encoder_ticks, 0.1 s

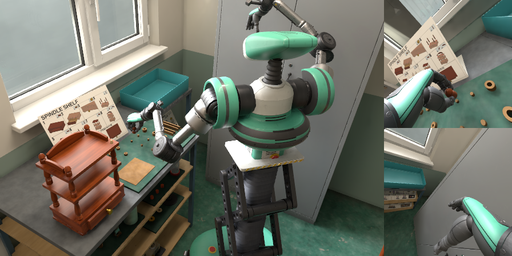R joints 113 37 -74 79 -103 94 -140, 556 -168 570, 0 0 -100, 100 0 0, 96, tips 15 -12 123, 21 106 124, 4 106 125, -13 107 122, -28 104 102. L joints 6 38 -5 93 -4 -69 64, 492 490 91, 12 16 -98, -61 -77 -20, 12, tips 15 -33 124, 24 -61 125, 6 -59 125, -10 -43 56, -22 -42 51. Torso joints 366. Base. Camera -981 619 1112, 79 -24 -57, -27 -96 3
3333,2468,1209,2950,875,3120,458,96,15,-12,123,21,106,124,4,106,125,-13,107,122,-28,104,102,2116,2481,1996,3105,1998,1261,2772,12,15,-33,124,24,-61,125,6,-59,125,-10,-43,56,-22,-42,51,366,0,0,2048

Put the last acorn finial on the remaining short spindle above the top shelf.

3333,2468,1209,2950,874,3120,458,96,15,-12,123,21,106,124,4,106,125,-13,107,122,-28,104,102,2056,2435,1964,3170,1807,1218,2904,0,16,-39,122,23,-57,124,7,-57,124,-10,-43,56,-21,-42,51,366,0,0,2048
